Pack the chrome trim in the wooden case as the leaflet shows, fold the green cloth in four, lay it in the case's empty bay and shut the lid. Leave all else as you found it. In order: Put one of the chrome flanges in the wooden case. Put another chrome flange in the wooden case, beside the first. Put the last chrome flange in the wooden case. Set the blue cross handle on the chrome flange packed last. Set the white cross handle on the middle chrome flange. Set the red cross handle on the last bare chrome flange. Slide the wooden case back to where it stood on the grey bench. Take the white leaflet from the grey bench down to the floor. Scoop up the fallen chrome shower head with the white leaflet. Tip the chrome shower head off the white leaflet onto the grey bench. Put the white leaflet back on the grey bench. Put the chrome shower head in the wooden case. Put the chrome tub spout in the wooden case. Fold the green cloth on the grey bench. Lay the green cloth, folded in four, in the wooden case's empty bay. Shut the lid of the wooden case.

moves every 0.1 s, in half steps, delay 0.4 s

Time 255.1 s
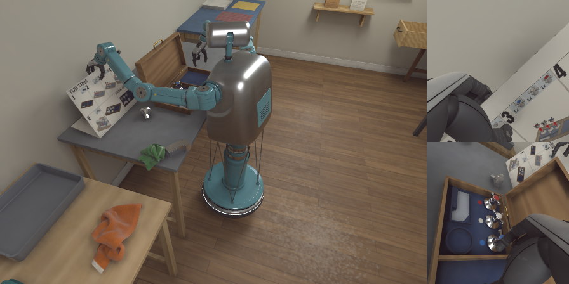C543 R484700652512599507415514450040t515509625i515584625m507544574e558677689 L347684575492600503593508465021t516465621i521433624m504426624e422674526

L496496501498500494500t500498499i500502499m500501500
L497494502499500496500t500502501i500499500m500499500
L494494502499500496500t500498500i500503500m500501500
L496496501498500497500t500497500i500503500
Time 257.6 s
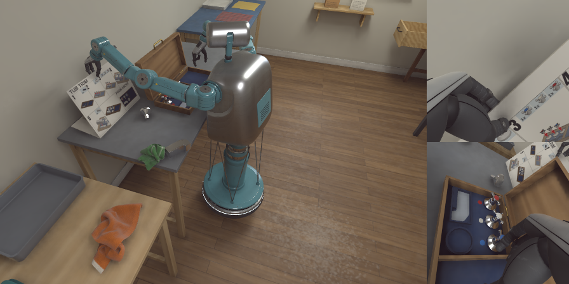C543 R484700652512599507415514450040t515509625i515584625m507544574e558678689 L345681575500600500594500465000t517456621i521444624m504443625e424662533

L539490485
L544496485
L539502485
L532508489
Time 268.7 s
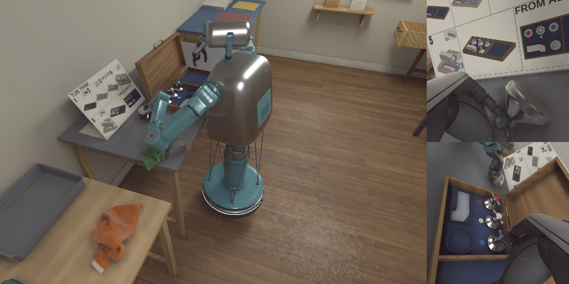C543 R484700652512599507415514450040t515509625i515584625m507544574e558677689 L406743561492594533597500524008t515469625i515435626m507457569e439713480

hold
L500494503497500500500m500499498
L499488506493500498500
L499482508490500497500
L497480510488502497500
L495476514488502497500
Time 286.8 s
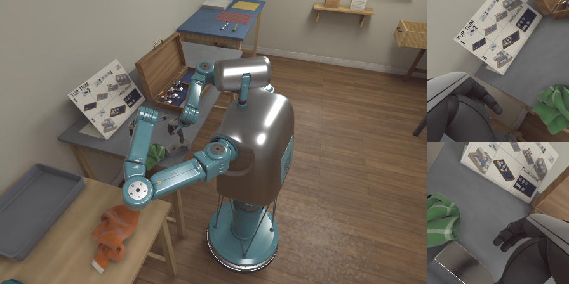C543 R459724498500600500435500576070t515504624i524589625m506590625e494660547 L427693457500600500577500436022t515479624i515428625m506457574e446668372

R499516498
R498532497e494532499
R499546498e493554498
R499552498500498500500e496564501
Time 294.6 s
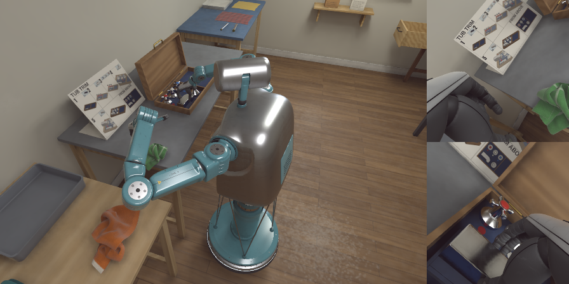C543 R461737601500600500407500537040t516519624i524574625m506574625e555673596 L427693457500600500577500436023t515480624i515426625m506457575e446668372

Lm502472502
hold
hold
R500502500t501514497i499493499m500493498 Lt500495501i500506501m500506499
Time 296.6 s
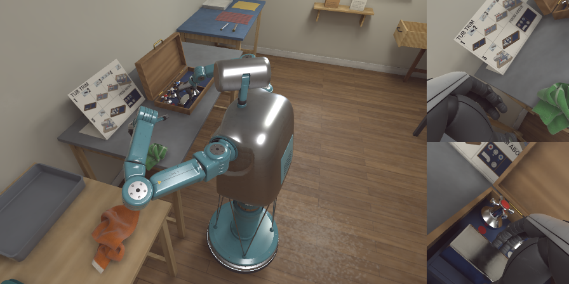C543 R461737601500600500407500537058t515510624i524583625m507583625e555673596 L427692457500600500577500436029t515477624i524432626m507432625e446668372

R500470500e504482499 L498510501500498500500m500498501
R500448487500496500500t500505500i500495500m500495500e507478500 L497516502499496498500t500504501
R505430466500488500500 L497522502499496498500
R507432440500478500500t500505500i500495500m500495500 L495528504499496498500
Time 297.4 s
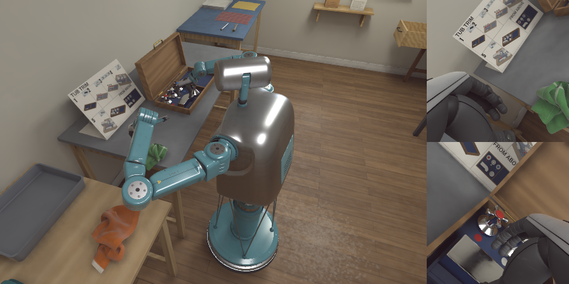C543 R461725597499600500405499531050t515514624i524579625m507579625e557668596 L426696457501600499578499438026t515474624i523433626m507433625e445669372

R512472396499460498500t500502500i500499500m500499500e488478497 L494546505499492498500
R512472396499460498500t500507499i500496499m500496499 L494544505498492497500
R510470397500460500500t500499500i500501500m500501500 L492544506498490497500
R511470399500460500500t500498500 L492544506499490498500
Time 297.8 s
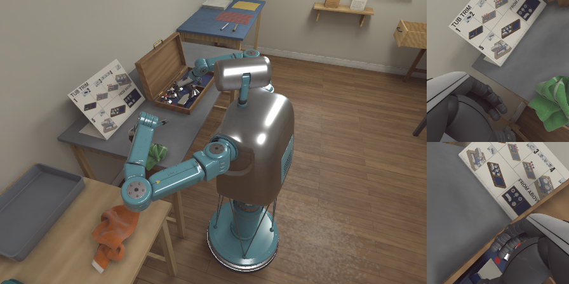C543 R463718576500600500400500505043t515517624i524575625m507575625e557665595 L425705458503600498582496442026t515473624i523432626m507433625e444673373

R510470397499460498500 L494542505499492498500
R510470397499460498500 L495536504499494498500
R511470399498462501500 L494530505499494498500
R511474409498466501500e459480486 L495526504
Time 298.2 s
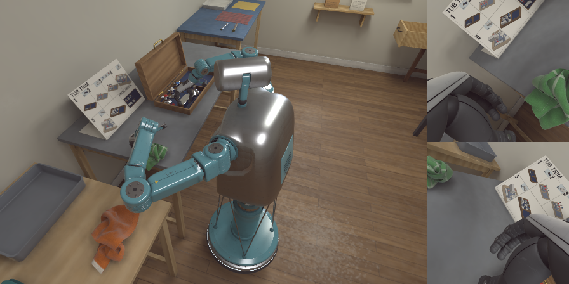C543 R466711555500600501403500476036t515522624i524573625m507573625e552662594 L424714459505600497585494448026t515473624i523432626m507433625e443676375

R507480427499472498500e461480485 L497520502499496498500
R504488452499482498500e474484489 L498512501
R502494479e489496496
R502500496500498500500e497502500
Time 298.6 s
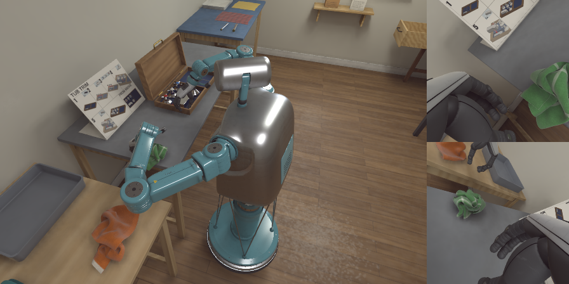C543 R468705533500600501414500449040t515519624i524574625m507574625e543658592 L422722460507600496588492452026t515473624i523432626m507433625e442679377

hold
L500502500
hold
hold
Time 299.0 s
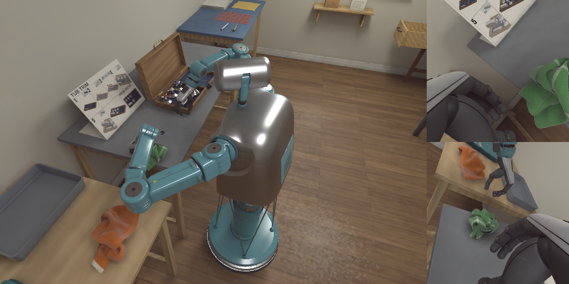C543 R469703525500600501420500440040t515519624i524574625m507574625e539656590 L422724460507600496588491454026t515473624i523432626m507433625e442679377

R498498501
hold
hold
hold
B503497503
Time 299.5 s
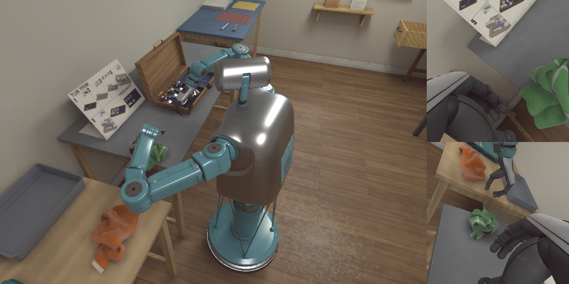C543 R469703525500600501420501440040t515519624i524574625m507574625e539656590 L422724460507600496588491453026t515473624i523432626m507433625e442680377

B511489510
L498500501 B522478519
B532469527
B538464533
B539463535
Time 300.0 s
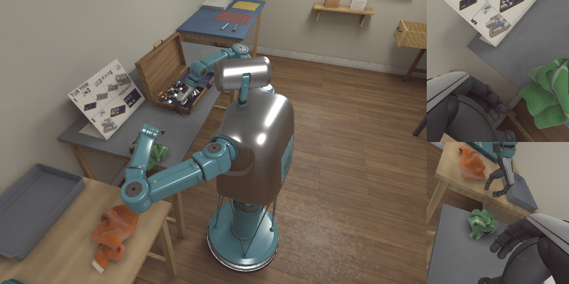C543 R468702525500600501420501439040t515519624i524574625m507574625e537656592 L422724460507600496588492454026t515473624i523432626m507433625e442680379

B536465533
B530471527
B521480518
B510491508
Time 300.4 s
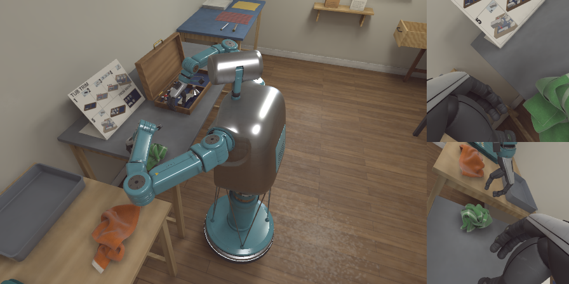C543 R456703537500600501426501433040t515519624i524574625m507574625e517656610 L415724468508600496592492462026t515473624i523432626m507433625e443680388

hold
hold
hold
hold
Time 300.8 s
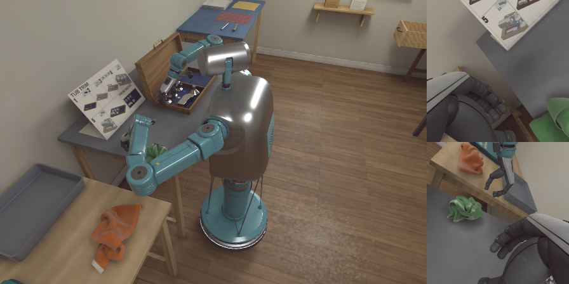C543 R444703545500600501431501427040t515519624i524574625m507574625e503656621 L409724474508600497595491469026t515473624i523432626m507433625e443680395

hold
hold
L505514514502500503500
L512530529503500508500
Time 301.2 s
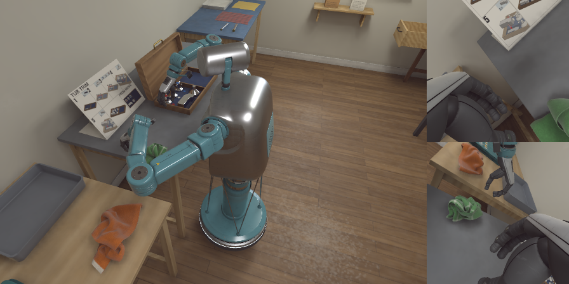C543 R445703544500600501431501428040t515519624i524574625m507574625e503656620 L409724473508600497595491469026t515473624i523432626m507433625e443680394

L517548540503500510500
L519562541504500512500
L513566528
L506562511
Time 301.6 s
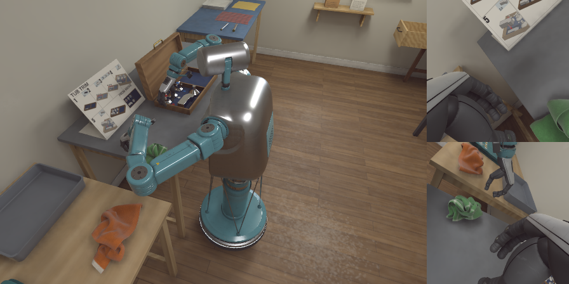C543 R445703544500600501431501428040t515519624i524574625m507574625e503656620 L410726475506600498595493469026t515473624i523432626m507433625e442681396

L501548502
L500532500
L500520500
L500512500
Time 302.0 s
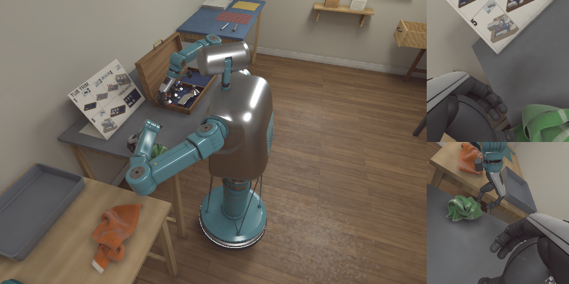C543 R445703544500600501431501428040t515519624i524574625m507574625e503656620 L413738482500600500595500469026t515473624i523432626m507433625e441689400

L500508500
hold
hold
Lt501495500i500506500m500505500
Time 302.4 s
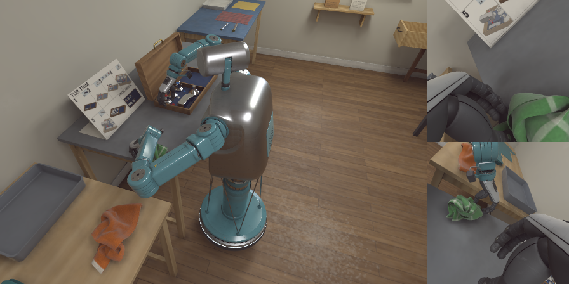C543 R445703544500600501431501428040t515519624i524574625m507574625e503656620 L413744482500600500595500468026t515474624i523432626m507433625e441691400

hold
Lt501495500i500506500m500506500
Lt501495500i500506500m500506500
Lt501498500i500506500m500506500
Lt501500500i500506500m500506500
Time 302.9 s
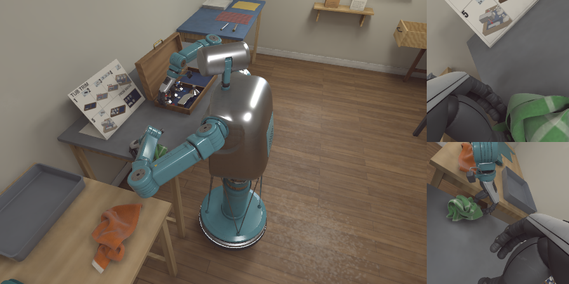C543 R445703544500600501431501428040t515519624i524574625m507574625e503656620 L413744482500600500595500468022t514473624i523435626m507435626e441691400

Li500506500m500506500
Li500507500m500506500
Lt501500500i500507499m500507499
Li500507498m500507499
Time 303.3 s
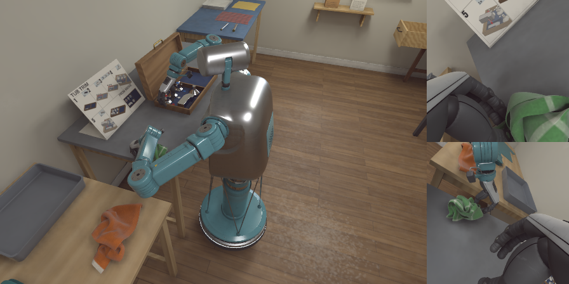C543 R445703544500600501431501428040t515519624i524574625m507574625e503656620 L413744482500600500595500468013t514471625i523443626m507442626e441691400

Lt501495499i500503499m499502498
Lt501489498i499504499m499503498
Lt502485496i498505498m499505497
Lt502485496
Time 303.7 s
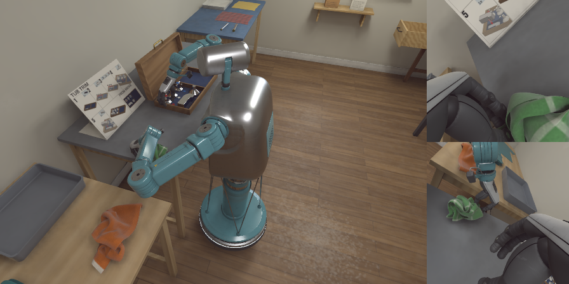C543 R445703544500600501431501428040t515519624i524574625m507574625e503656620 L413744482500600500595500468006t514471624i524450626m507450626e441691401

Lt502487497i498505498m500506498
L500506497i498505498
L500496497t503487497m499506497
L502480499t503486496e496486501
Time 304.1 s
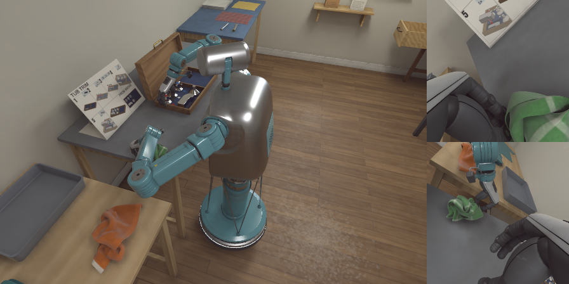C543 R445703544500600501431501428040t515519624i524574625m507574625e503656620 L413744482500600500595500468000t514467624i523453624m506452624e441691401

L502456503i499505498e491476504
L505430506m499507497e489468506
L508418511e485466514
L512418519498502497500e480464523
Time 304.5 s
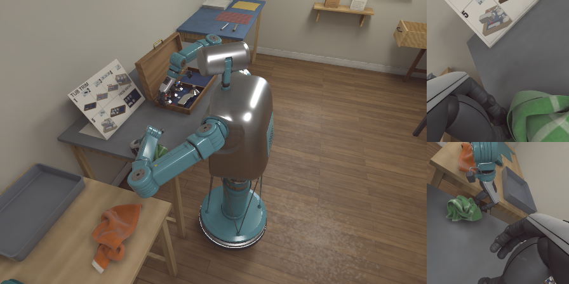C543 R445703544500600501431501428040t515519624i524574625m507574625e503656620 L413743482500600500595500469000t514466624i523454624m507452625e441690400

L515420526496504495500
L518422534497506492500
L522424536497506492500
L522426536497506492500
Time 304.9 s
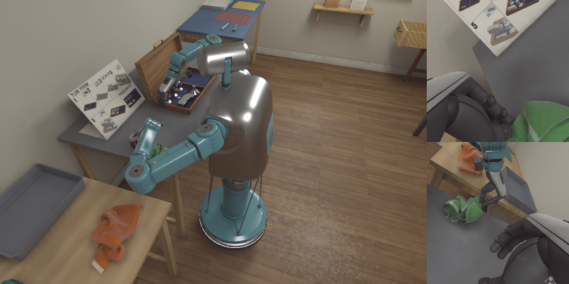C543 R445703544500600501431501428040t515519624i524574625m507574625e503656620 L414729484500600500595500468000t514466624i524455624m506452626e438684403

L522426536497506492500
L525426536498508491500
L528426537497508492500e485450549
L531428537497506492500e491432547
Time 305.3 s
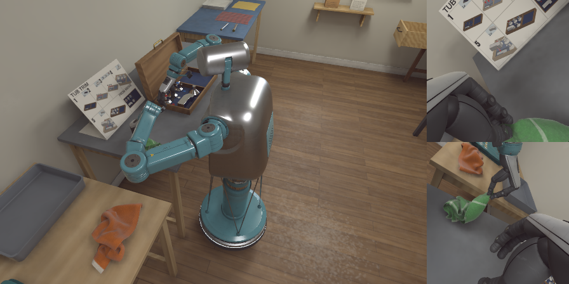C543 R445703544500600501431501428040t515519624i524574625m507574625e503656620 L419713491505600498593494465000t514466624i524455624m506452626e432676412

L535428536497506492500e498420544
L537430535497506492500e505420539
L537432535497506492500e509424538
L535432533497506492500e516426538
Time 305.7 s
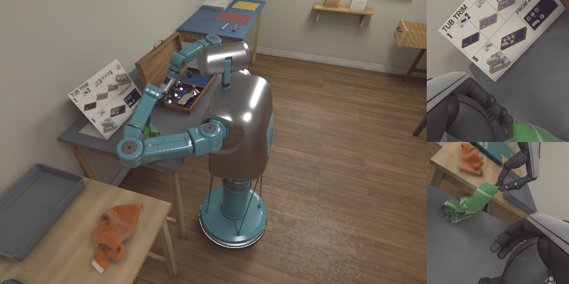C543 R445703544500600501431501428040t515519624i524574625m507574625e503656620 L424697498510599495591488460000t514466624i524455624m506452626e429665422

L531440531498506494500e515440536
L524452525499504496500e513456528
L516470515499504496500e510470517
Le506484505
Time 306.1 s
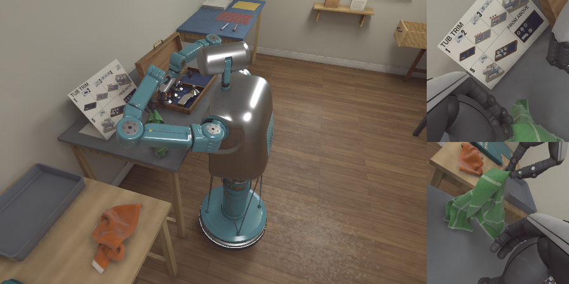C543 R445703544500600501431501428040t515519624i524574625m507574625e503656620 L432682505516598492588482457000t514466624i524455624m506452626e431649431

L501496502500500500500
hold
hold
hold
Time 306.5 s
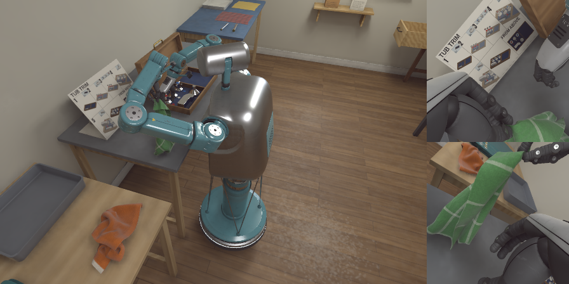C543 R445703544500600501431501428040t515519624i524574625m507574625e503656620 L437673510519598490586479454000t514466624i524455624m506452626e433642435

hold
hold
hold
hold
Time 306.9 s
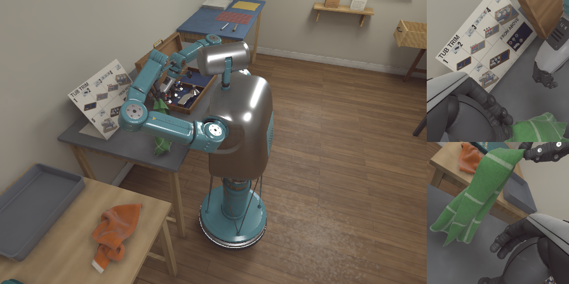C543 R445703544500600501431501428040t515519624i524574625m507574625e503656620 L437673510518598490586479454000t514466624i524455624m506452626e433642435

hold
hold
hold
hold
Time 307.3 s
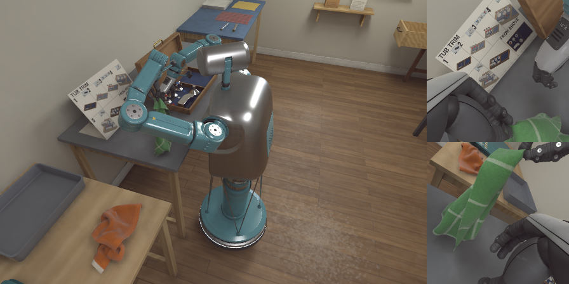C543 R445703544500600501431501428040t515519624i524574625m507574625e503656620 L437673510518598490586479454000t514466624i524455624m506452626e433642435

hold
hold
hold
hold
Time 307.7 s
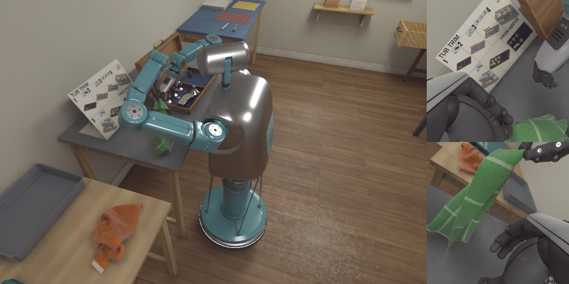C543 R445703544500600501431501428040t515519624i524574625m507574625e503656620 L437673510518598490586479454000t514466624i524455624m506452626e433642435

hold
hold
hold
hold
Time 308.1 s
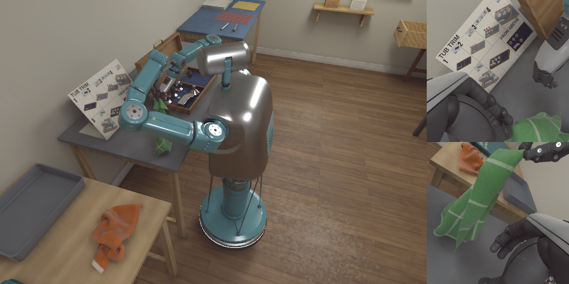C543 R445703544500600501431501428040t515519624i524574625m507574625e503656620 L437673510518598490586479454000t514466624i524455624m506452626e433642435

hold
hold
hold
hold
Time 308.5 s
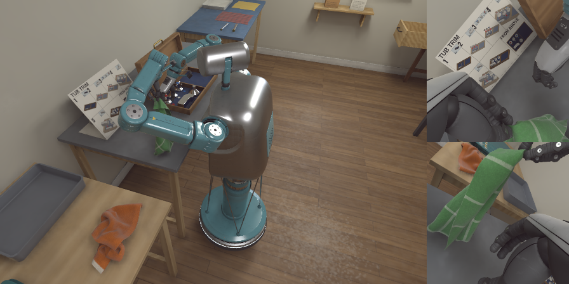C543 R445703544500600501431501428040t515519624i524574625m507574625e503656620 L437673510518598490586479454000t514466624i524455624m506452626e433642435

hold
hold
hold
hold
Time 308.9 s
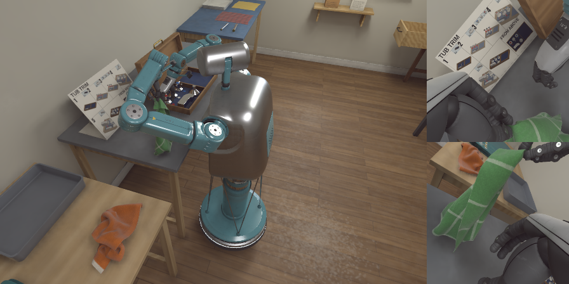C543 R445703544500600501431501428040t515519624i524574625m507574625e503656620 L437673510518598490586479454000t514466624i524455624m506452626e433642435

hold
hold
hold
hold
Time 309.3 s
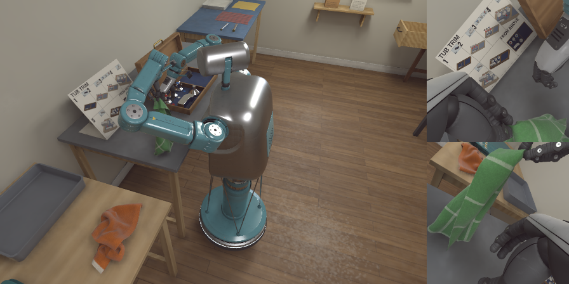C543 R445703544500600501431501428040t515519624i524574625m507574625e503656620 L437673510518598490586479454000t514466624i524455624m506452626e433642435

hold
hold
hold
hold
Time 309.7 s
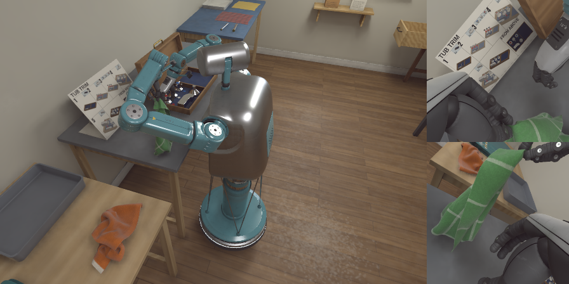C543 R445703544500600501431501428040t515519624i524574625m507574625e503656620 L437673510518598490586479454000t514466624i524455624m506452626e433642435

hold
R500508497495510496500t500497500i500503500m500503500
R499516496487520492500
R500524493480530490500
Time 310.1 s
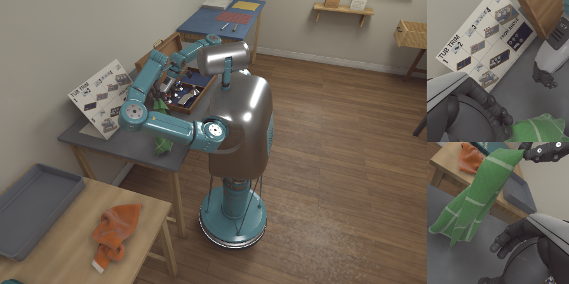C543 R445703544500600501431501428040t515519624i524574625m507574625e503656620 L437673510518598490586479454000t514466624i524455624m506452626e433642435

R500530493476538485500
R500534493474542485500
R500536493474542485500
R501536492474542485500
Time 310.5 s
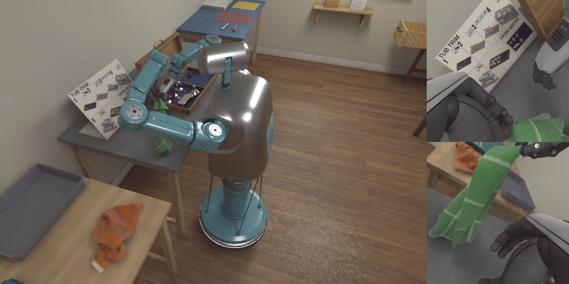C543 R445705543503600494424499434044t515517624i524576625m507577625e504658621 L437673510518598490586479454000t514466624i524455624m506452626e433642435

R501536492472544483500
R501534492472544483500e508526507
R503534490472544483500e506528505
R503534490474544485500e506534505
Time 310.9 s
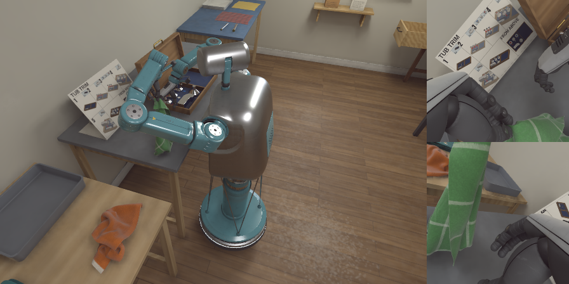C543 R445712541510596474408498460045t515517624i524577625m507577625e506664623 L437673510518598490586479454000t514466624i524455624m506452626e433642435

R503536490474544485500e505544504
R503536490472544486500e504544502
R503536488474542485500e503546500
R502534486478534487500e499546496
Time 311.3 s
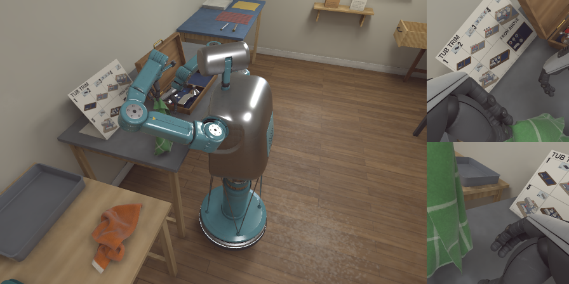C543 R445719538509588452401505491045t515517624i524577625m507577625e507670624 L437673510518598490586479454000t514466624i524455624m506452626e433642435

R502532483484524492500e494538492
R500530480492512496500
R499528478
R498526477
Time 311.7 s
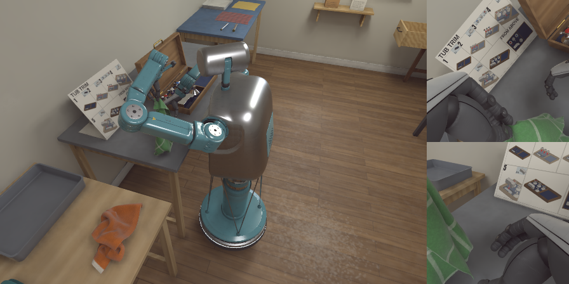C543 R446726535501576435403517519045t515517624i524577625m507577625e507680624 L437673510518598490586479454000t514466624i524455624m506452626e433642435

R500524477
R500520480
R499514486
R500508493
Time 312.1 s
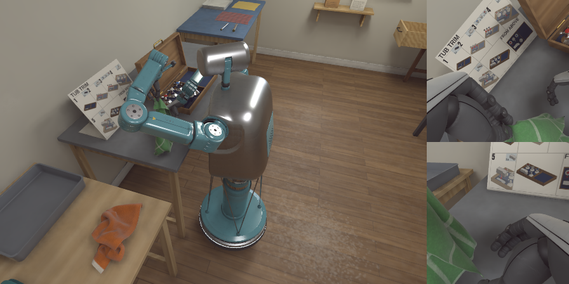C543 R446732531497573431405521525045t515517624i524577625m507577625e504686621 L437673510518598490586479454000t514466624i524455624m506452626e433642435

hold
hold
hold
hold
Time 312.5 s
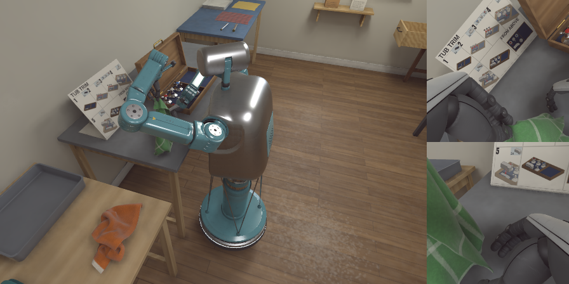C543 R445736527497573431405521525045t515517624i524577625m507577625e502689619 L437673510518598490586479454000t514466624i524455624m506452626e433642435

hold
R502500499
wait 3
R500500493t500506500i500495500m500496500
R498500487
